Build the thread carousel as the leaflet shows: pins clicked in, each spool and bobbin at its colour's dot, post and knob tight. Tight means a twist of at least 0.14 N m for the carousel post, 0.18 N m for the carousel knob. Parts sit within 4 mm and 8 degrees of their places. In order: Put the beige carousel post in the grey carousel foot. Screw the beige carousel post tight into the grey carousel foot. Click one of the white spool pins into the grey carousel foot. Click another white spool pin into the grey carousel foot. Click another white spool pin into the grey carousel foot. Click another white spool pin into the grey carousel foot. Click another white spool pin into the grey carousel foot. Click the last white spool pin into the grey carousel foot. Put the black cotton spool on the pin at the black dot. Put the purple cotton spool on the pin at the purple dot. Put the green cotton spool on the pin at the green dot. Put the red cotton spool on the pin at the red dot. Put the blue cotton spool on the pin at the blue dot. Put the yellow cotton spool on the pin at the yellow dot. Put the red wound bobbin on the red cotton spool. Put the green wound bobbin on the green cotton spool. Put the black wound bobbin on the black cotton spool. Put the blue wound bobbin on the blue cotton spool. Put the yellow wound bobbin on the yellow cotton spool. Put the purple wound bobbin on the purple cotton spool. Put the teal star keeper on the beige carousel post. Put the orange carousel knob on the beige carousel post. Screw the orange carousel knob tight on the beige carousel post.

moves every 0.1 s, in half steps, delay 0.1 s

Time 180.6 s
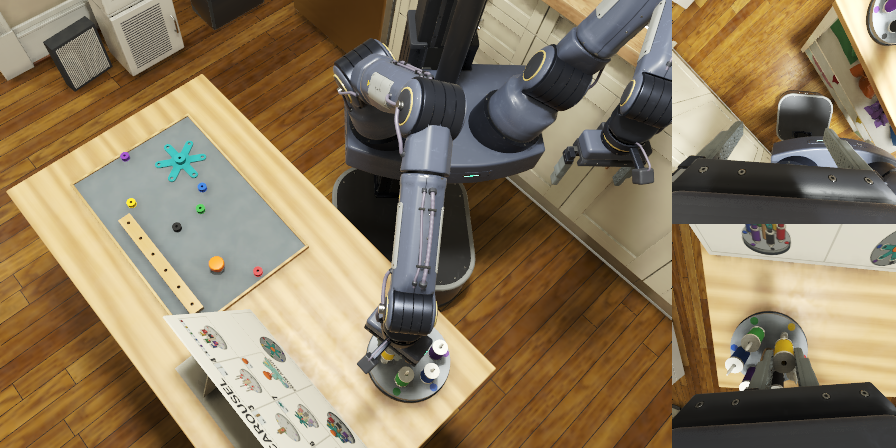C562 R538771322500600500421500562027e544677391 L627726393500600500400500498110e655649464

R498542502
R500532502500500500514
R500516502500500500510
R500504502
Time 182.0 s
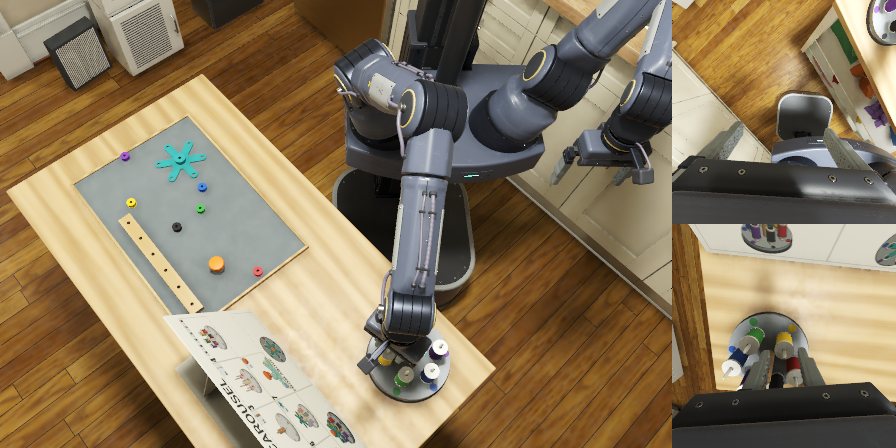C562 R537764322500600499418500558037e543673394 L627726393500600500400500498110e655649464

R455436532500468500497
R440462544500462500507
R429486551502460500500
R426504555502462500500
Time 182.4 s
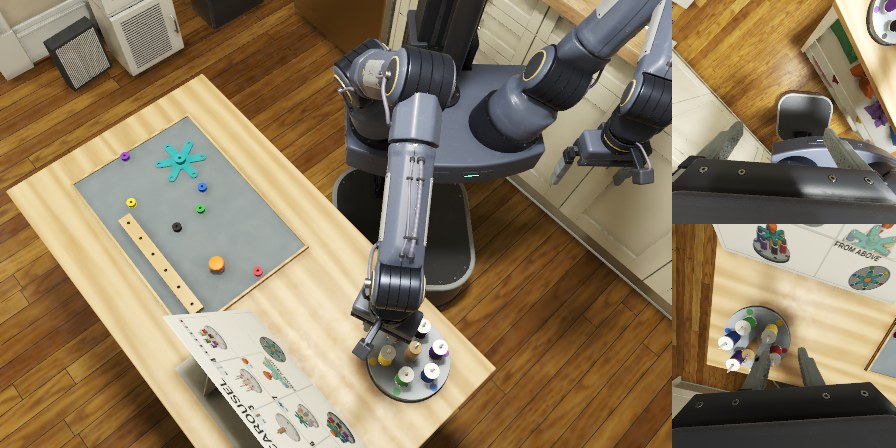C562 R528755329500600499408501538037e534664401 L627726393500600500400500498110e655649464

R424514554500462500500
R426522555500462500500
R428526553500460502500
R429530551500460502500
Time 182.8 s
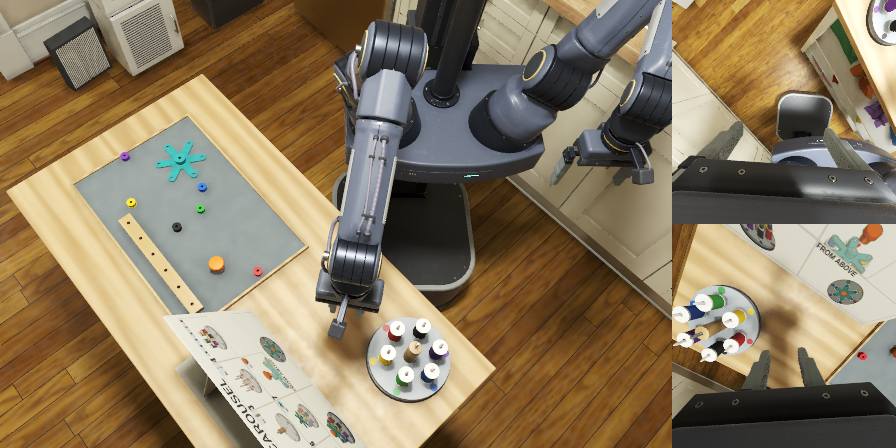C562 R510760341500600500400500507034e523659406 L627726393500600500400500498110e655649464

R431532549500462500500
R431536549500462500500e458498509
R433538551500462500500
R435538550500462500500
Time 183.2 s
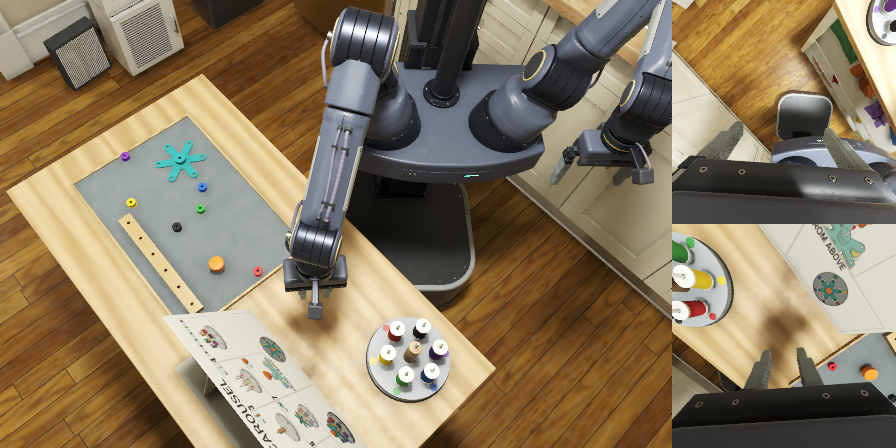C562 R497766350500600500402500482034e514658409 L627726393500600500400500498110e655649464

R433540549500462500500
R433542549500462500500
R435544548500462502500
R437544546500460502500
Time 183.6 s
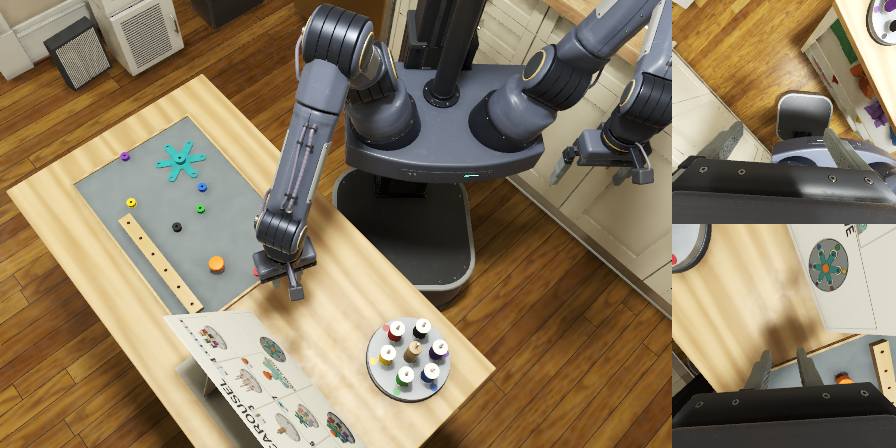C562 R483775359501600500410500456034e503660410 L627726393500600500400500498110e655649464

R437546546500462500500
R448544539500466500500
R464536529500474500500
R479522517
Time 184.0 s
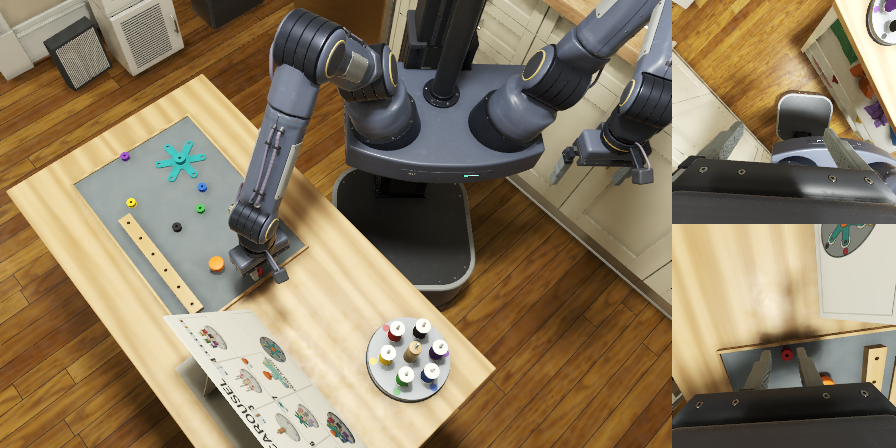C562 R471785368500600500425500434034e494664409 L627726393500600500400500498110e655649464

R493506505500496500500
hold
hold
R500498502
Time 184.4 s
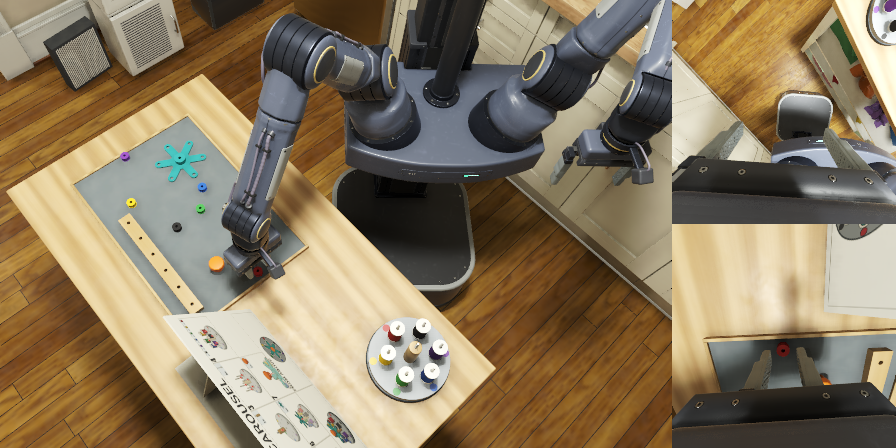C562 R470787369500600500427500431034e493665409 L627726393500600500400500498110e655649464

hold
R499506504
R499522504
R501532506498502500500
R499532504
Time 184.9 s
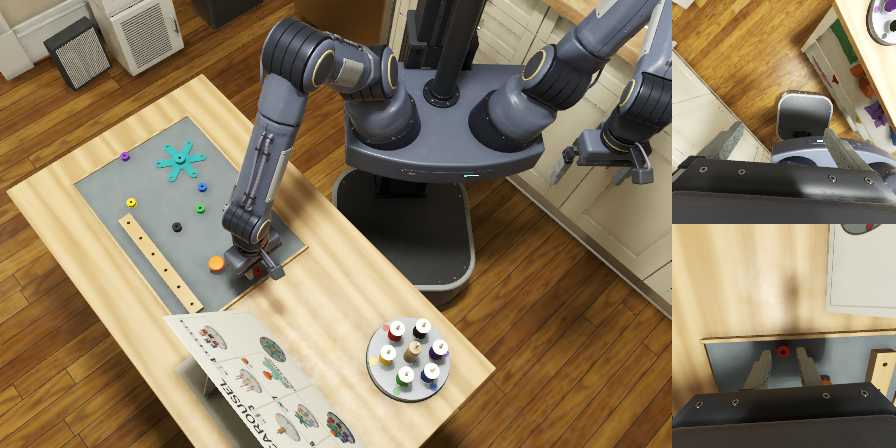C562 R469791369500600500427500432034e492667407 L627726393500600500400500498110e655649464

R500522502
R502510500500500502500
hold
hold
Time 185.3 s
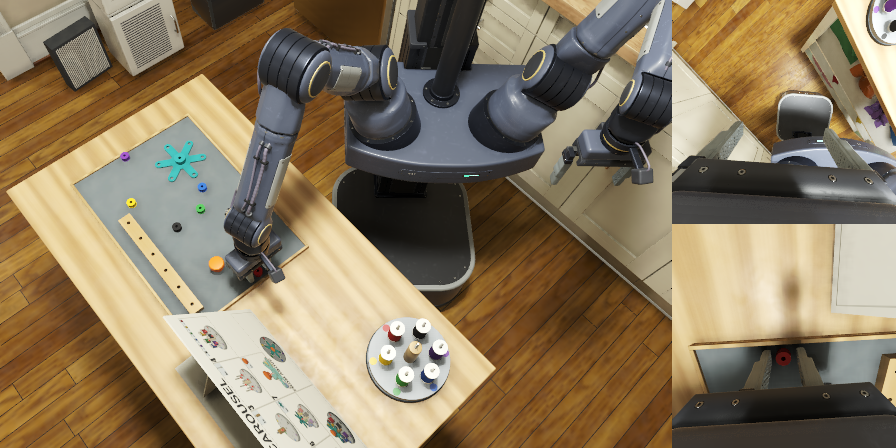C562 R470794370500600499427499432034e491669405 L627726393500600500400500498110e655649464

R500498502500500500466
hold
hold
hold
hold
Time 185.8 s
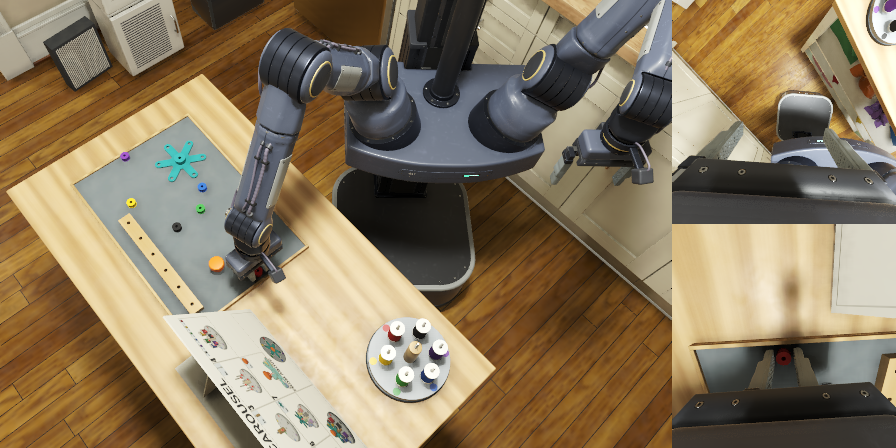C562 R469794370500600500427500432018e491669405 L627726393500600500400500498110e655649464

R500498502
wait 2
R515470496
R532442486
R560432474
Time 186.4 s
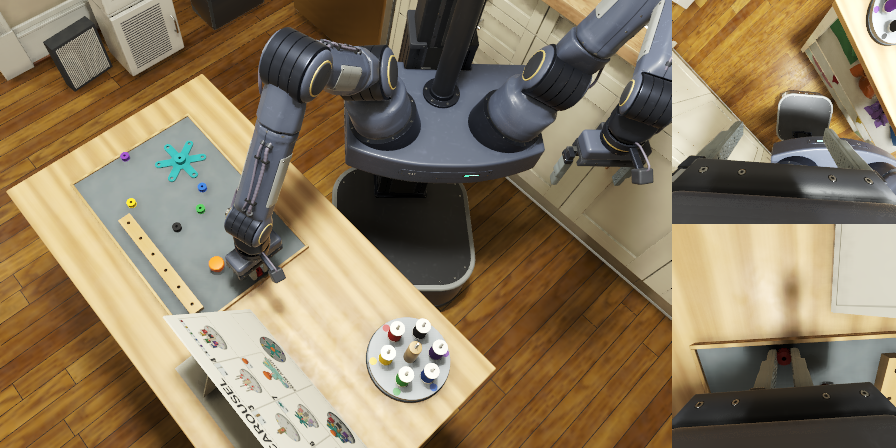C562 R471790369500600499427499432018e494665408 L627726393500600500400500498110e655649464

R579440464
R595446456e560476504
R599450453e561482500
R601458455e555488495
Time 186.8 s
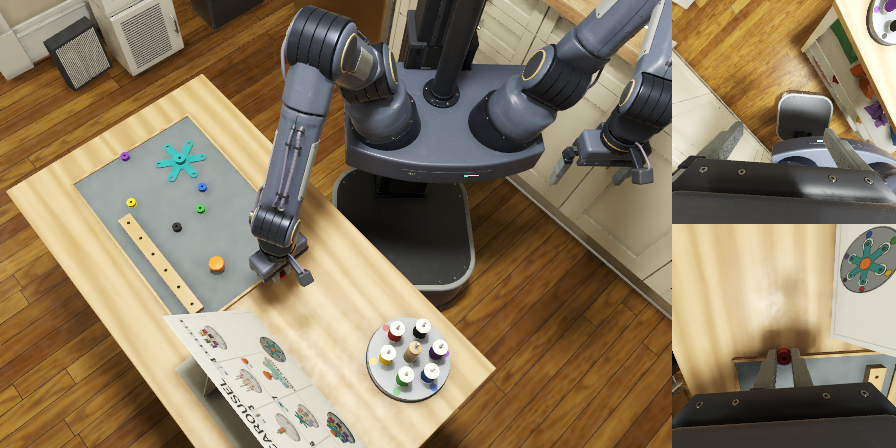C562 R488778361500600499427499432018e506659410 L627726393500600500400500498110e655649464

R599462455e551492493
R603462453
R601464453
R603466451
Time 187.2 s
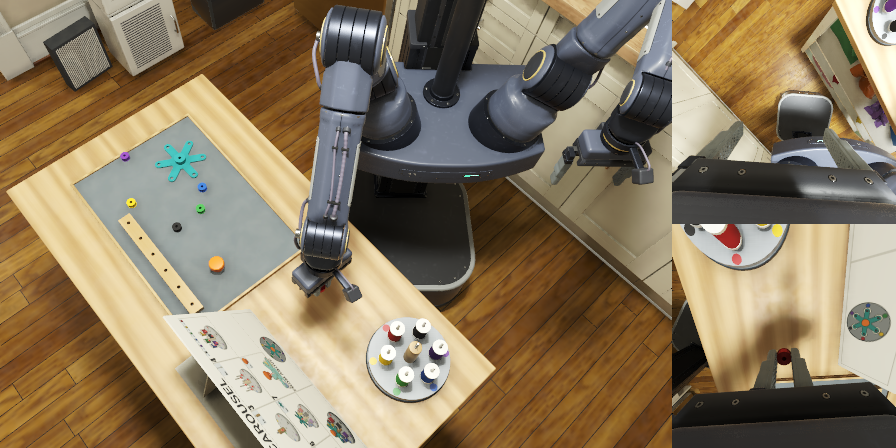C562 R512769349499600500427499432018e517658408 L627726393500600500400500498110e655649464

R601470453
R601474453
R603476453
R586484459
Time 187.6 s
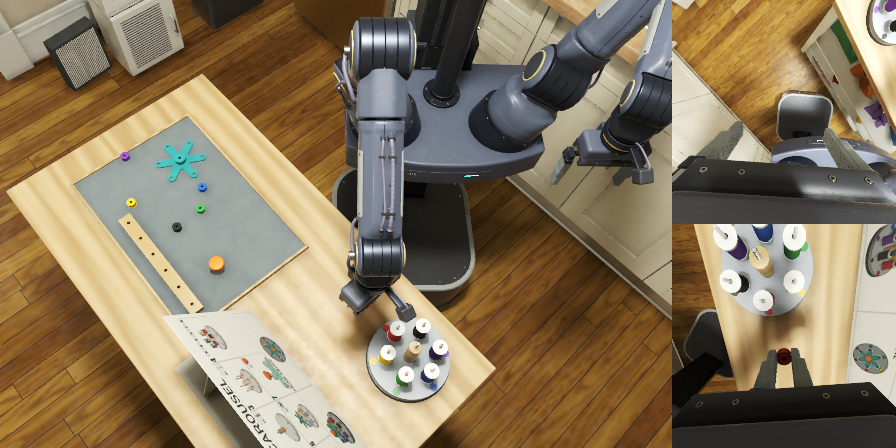C562 R531764341499600500427499432018e527661404 L627726393500600500400500498110e655649464

R571490467
R539498483
hold
R500498502
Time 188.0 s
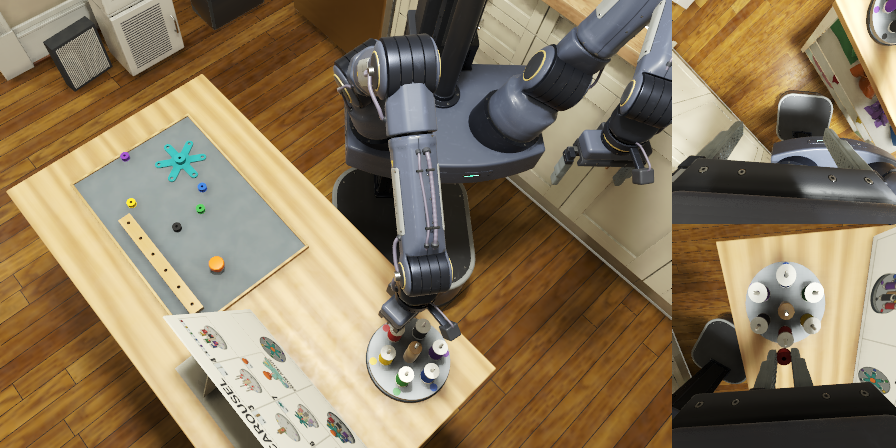C562 R543762335499600500427499432018e532663402 L627726393500600500400500498110e655649464

R498498502
R498500500
R496512497
R495522495
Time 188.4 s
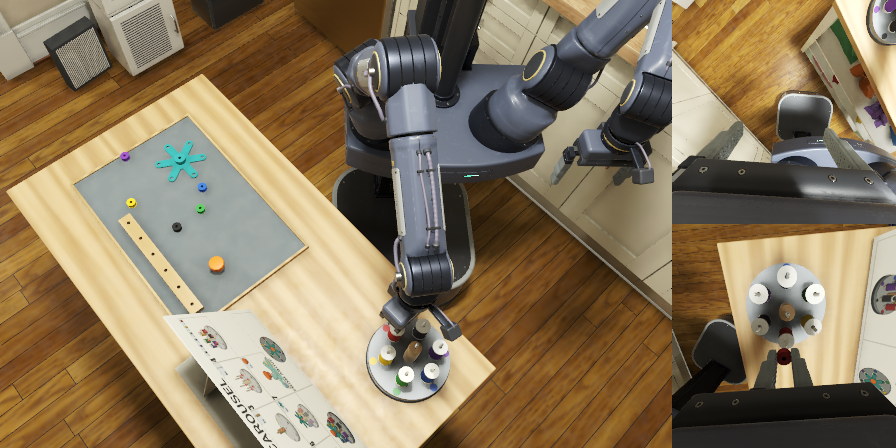C562 R543763334500600500427499432018e532664401 L627726393500600500400500498110e655649464

R496522497
R498514500
R500510502
R498510502
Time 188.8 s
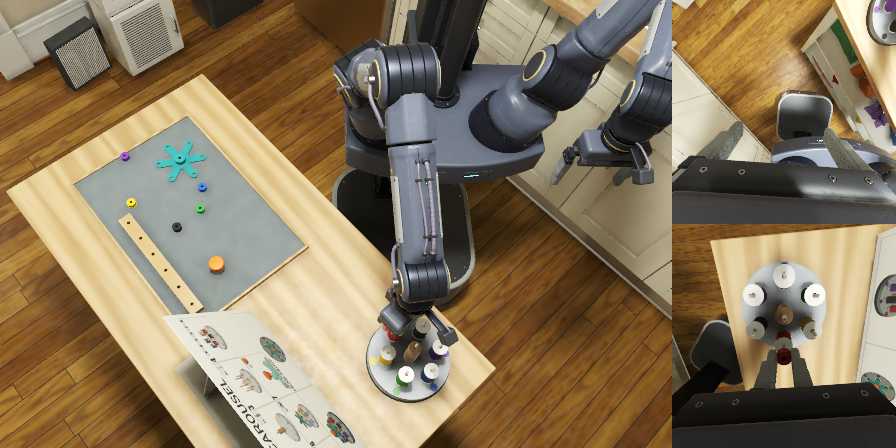C562 R543767334500600500427499432018e533666399 L627726393500600500400500498110e655649464

R498518502
R500524502e510512489
R500528502e512512489
R500524502500500500515
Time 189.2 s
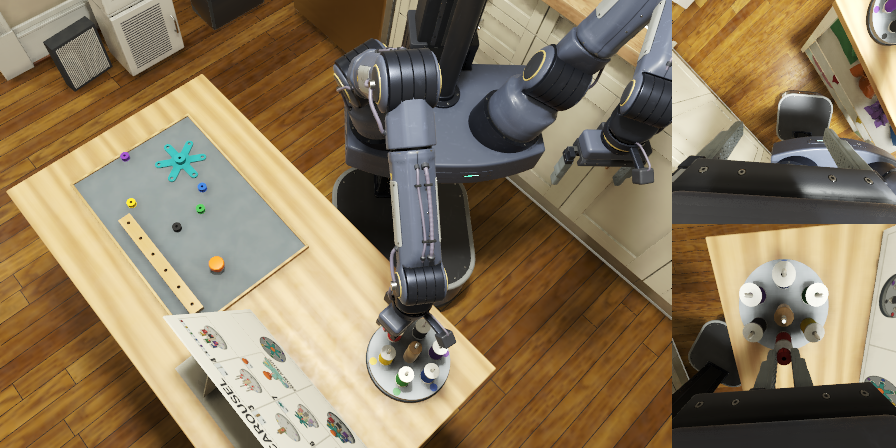C562 R543771334500600500427500432018e534668397 L627726393500600500400500498110e655649464

R498514502500500500511
hold
hold
hold
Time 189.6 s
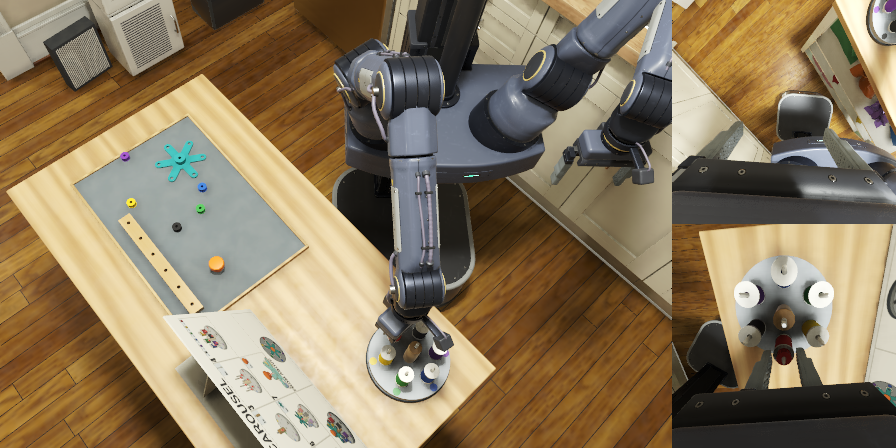C562 R543774334500600500427500432031e534669396 L627726393500600500400500498110e655649464

hold
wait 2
R497470504500502500500
R493444507500504500500
R469438522500508500500
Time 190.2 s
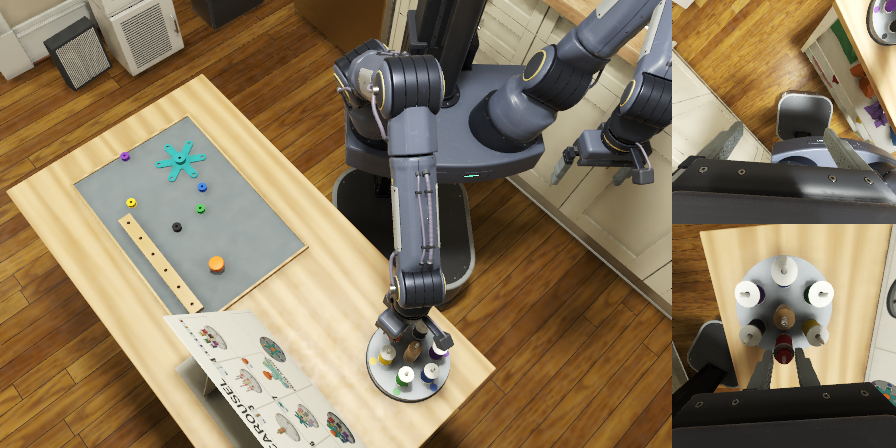C562 R542768334500600500426500433029e533666399 L627726393500600500400500498110e655649464

R442452543500514500505
R422472556500516500500
R411488561500518500500
R407498564500518500500
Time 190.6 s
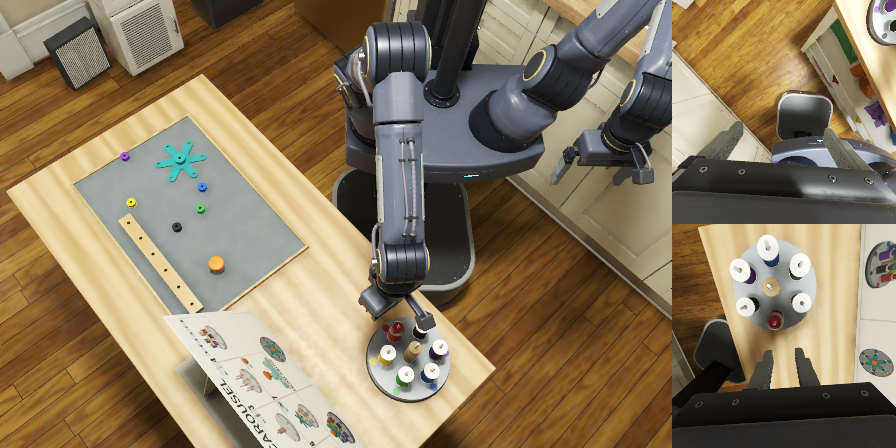C562 R530762343500600500420499440031e524658409 L627726393500600500400500498110e655649464

R406504566500518500500
R409510564500518500500
R409514564500518500500
R408516566502518500500
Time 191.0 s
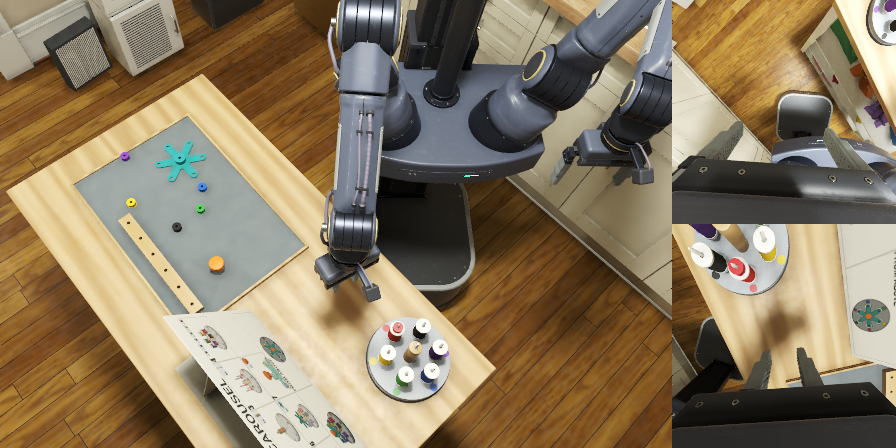C562 R510763356500600499413500451034e514654417 L627726393500600500400500498110e655649464

R408516566502520500500e466492526
R409518562500518500500e469496522
R409520562500518500500
R409522562500518500500
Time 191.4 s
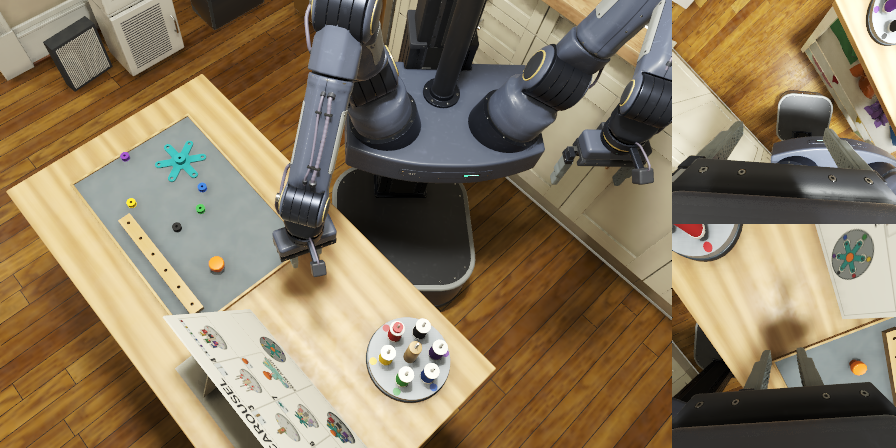C562 R488768371500600500406500465034e507653422 L627726393500600500400500498110e655649464

R409522564500518502500
R411522565500518502500
R411524563500518500500
R411526563500520500500
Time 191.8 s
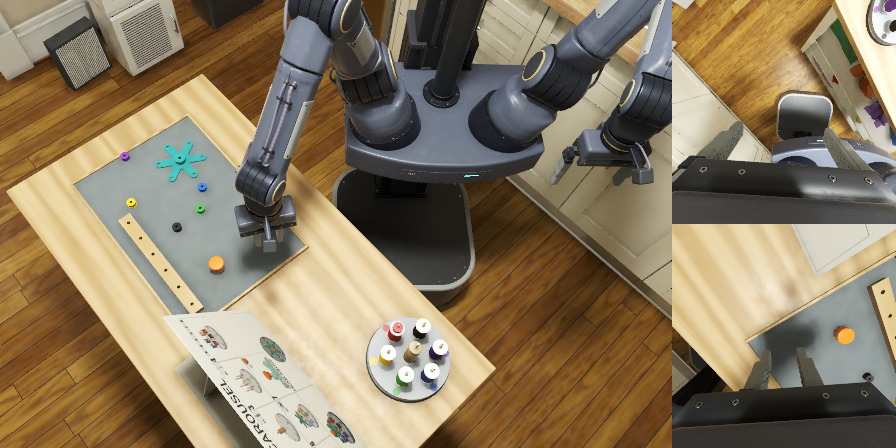C562 R472772382500600499403500476034e499654424 L627726393500600500400500498110e655649464

R411528563500520500500
R411528565500518502500
R411528565500518502500
R411530563500518500500
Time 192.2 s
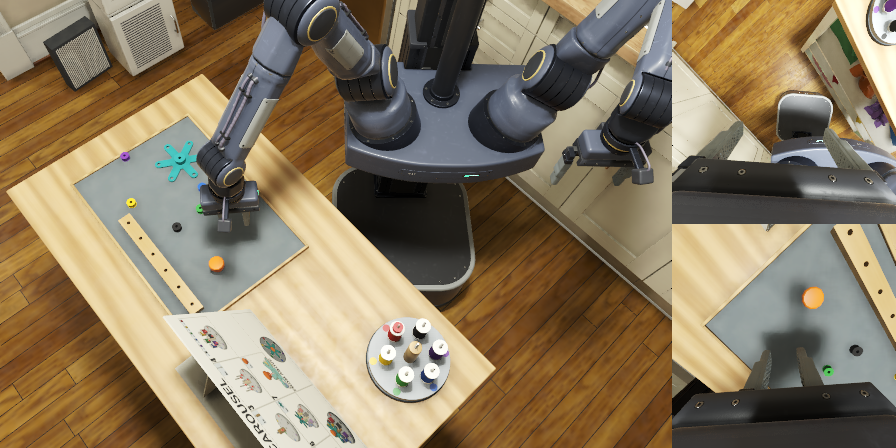C562 R450779397500600500400500492034e489658423 L627726393500600500400500498110e655649464

R415530559500518500500
R426530553500516500500
R444526539500512502500
R469516524
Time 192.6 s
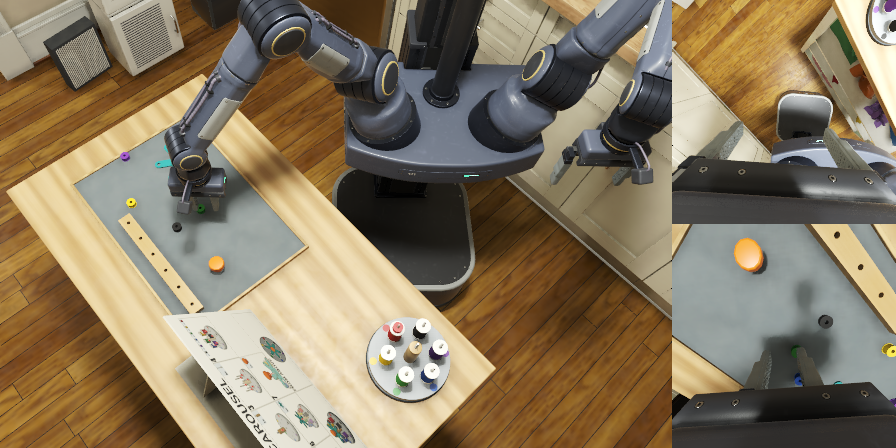C562 R434786407500600500400500503034e479665422 L627726393500600500400500498110e655649464

R491504509
hold
hold
hold
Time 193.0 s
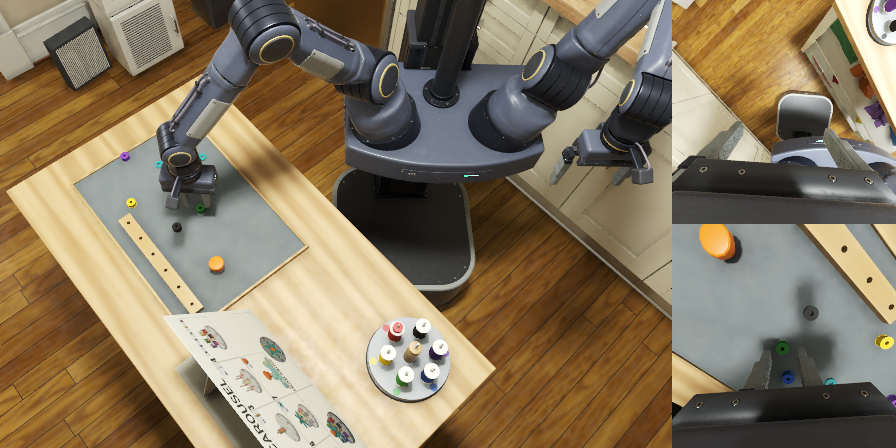C562 R433787408500600500400500504034e478665422 L627726393500600500400500498110e655649464

hold
R504498501
hold
hold
hold
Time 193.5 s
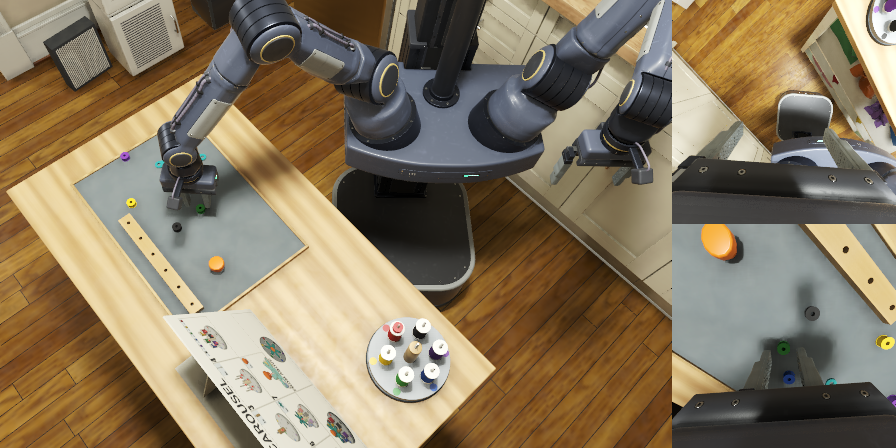C562 R434787408500600500400500503034e479665422 L627726393500600500400500498110e655649464

R502514502
R502530502
R502536502
R500528500
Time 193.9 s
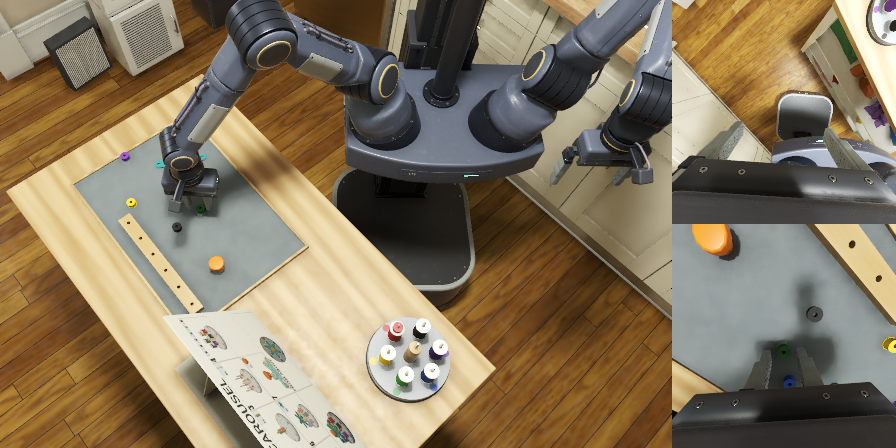C562 R434793408500600500400500503034e476668420 L627726393500600500400500498110e655649464

R502516502
R502504502
R502498502500502500500
R500498500500502500466e503502492
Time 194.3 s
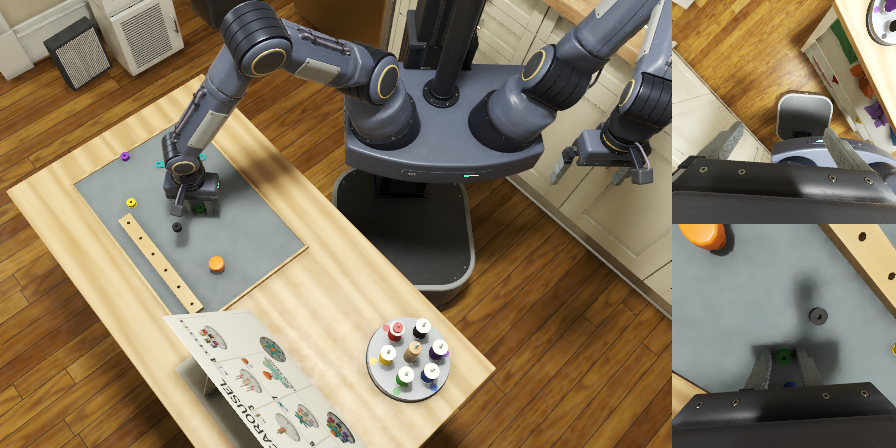C562 R434794408500600500400500504034e475670419 L627726393500600500400500498110e655649464

R500498500500500500500e503502492
hold
R502498502
hold
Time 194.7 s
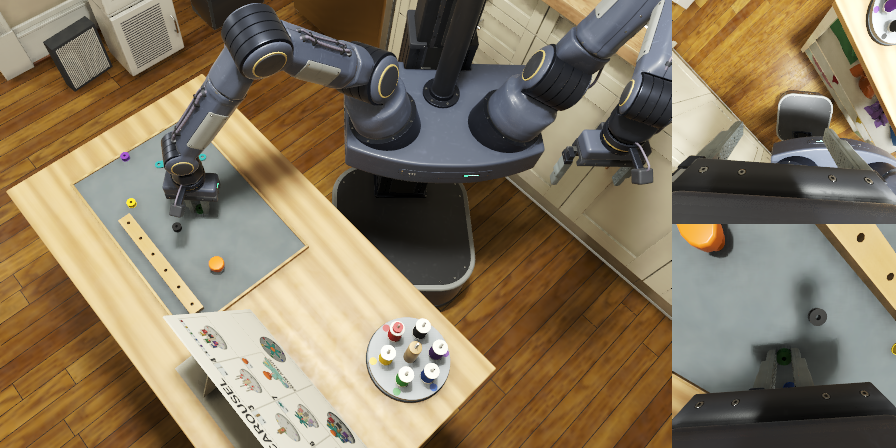C562 R434794408500600500400500504019e476670418 L627726393500600500400500498110e655649464

hold
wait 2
R511478493
R525456481
R548448460
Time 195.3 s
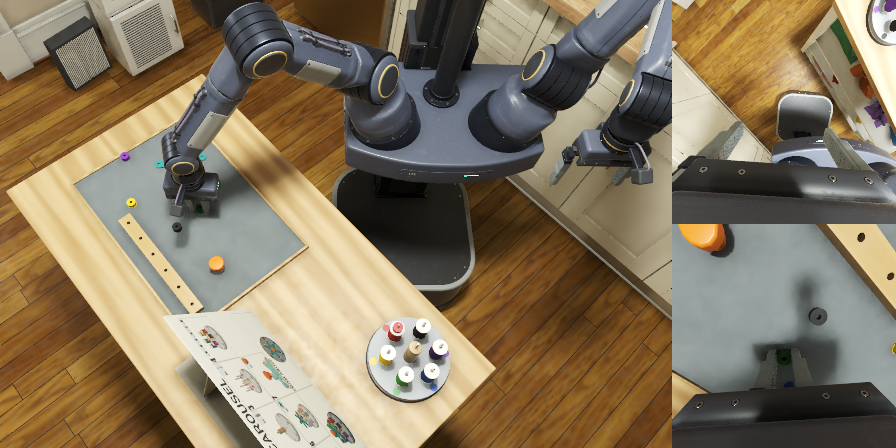C562 R435791406500600500400500504018e479667419 L627726393500600500400500498110e655649464

R568454443
R578462432
R582466430
R580470430
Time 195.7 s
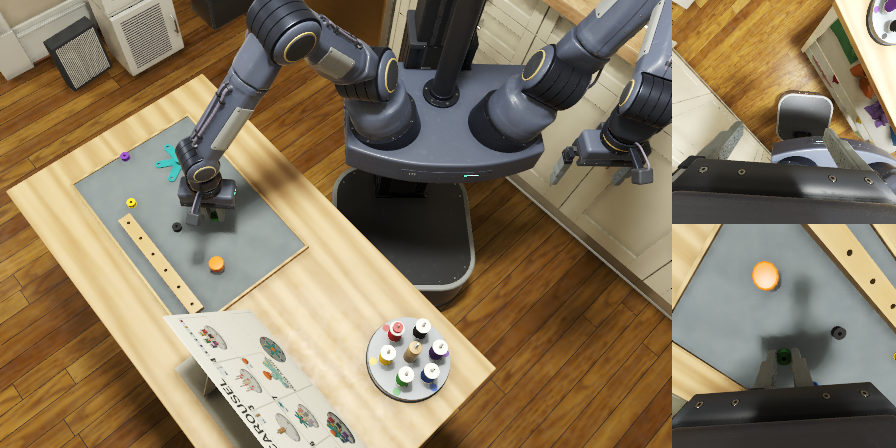C562 R449782394500600500400500504018e490660418 L627726393500600500400500498110e655649464

R582472428
R580474430
R582476430e553492481
R582476428e554496477
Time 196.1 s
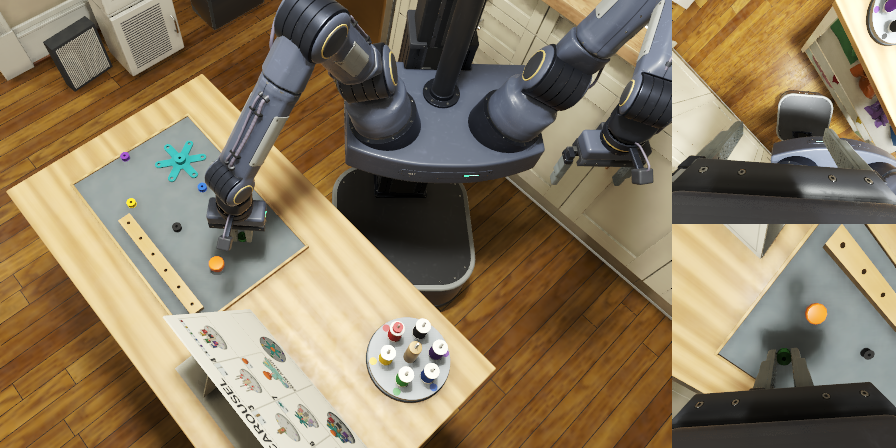C562 R466777379500600500400500504018e501657415 L627726393500600500400500498110e655649464

R582478430
R582478428
R585480427
R585480427
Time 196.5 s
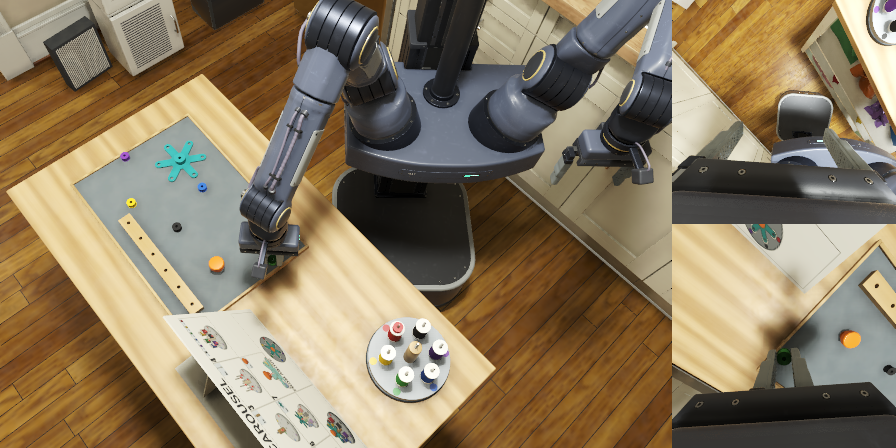C562 R483772364500600500400500504018e512657411 L627726393500600500400500498110e655649464

R582480428
R580482430
R580482430
R582482428
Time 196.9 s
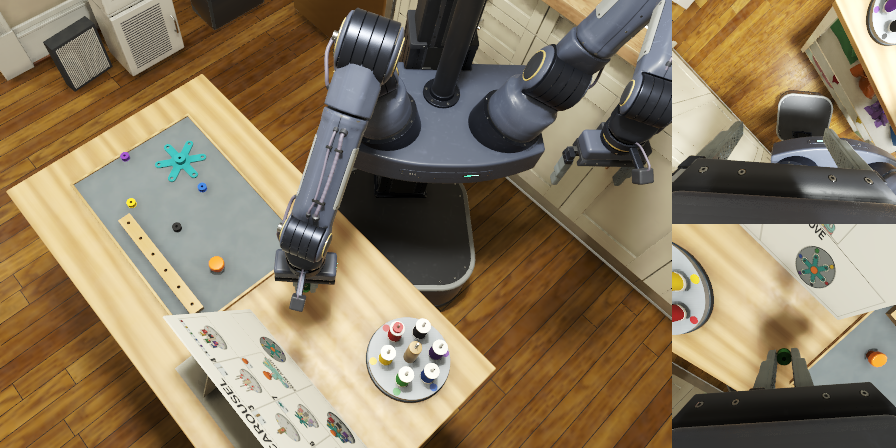C562 R503768347500600500400500504018e522660405 L627726393500600500400500498110e655649464

R583482426e551528466
R583484426e551532464
R582486428
R582486428
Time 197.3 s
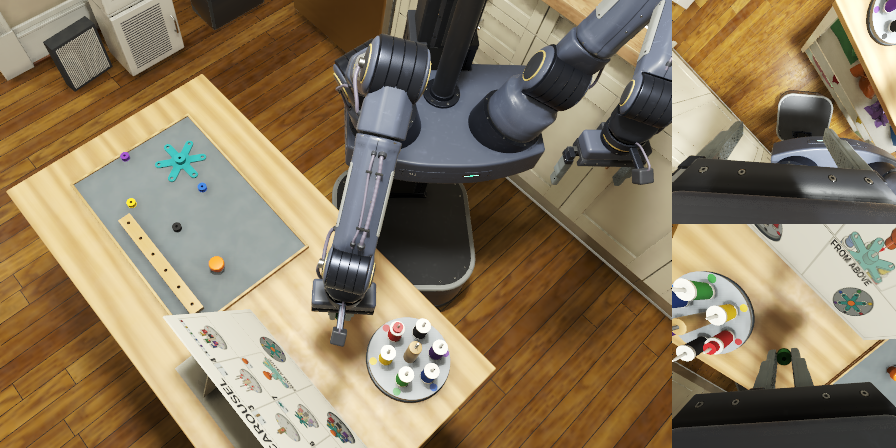C562 R518765333500600500400500504018e532667398 L627726393500600500400500498110e655649464

R582486428
R583486426
R578490430
R567496440
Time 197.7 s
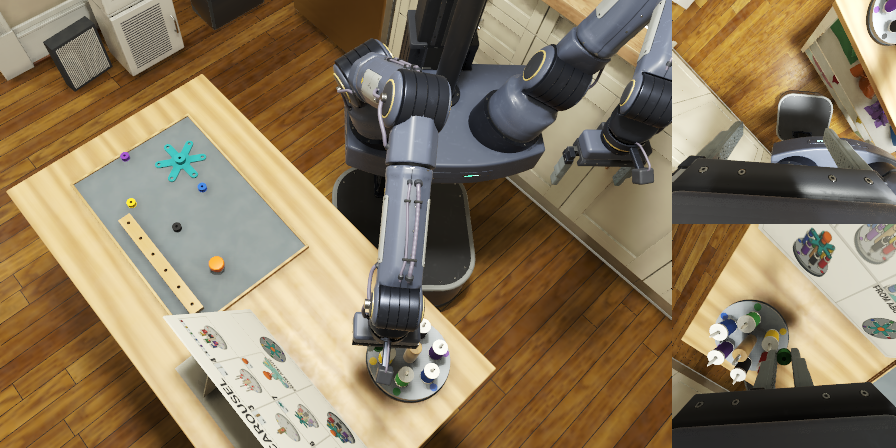C562 R536762318500600500400500504018e540677390 L627726393500600500400500498110e655649464

R555500453
R529500476
R509498493
hold
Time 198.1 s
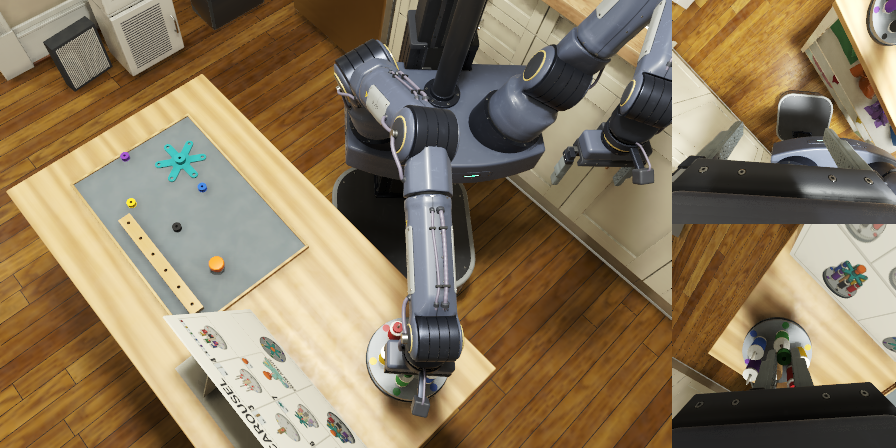C562 R545762309500600500400500504018e542684386 L627726393500600500400500498110e655649464

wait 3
R498500502
R496500501
hold
hold
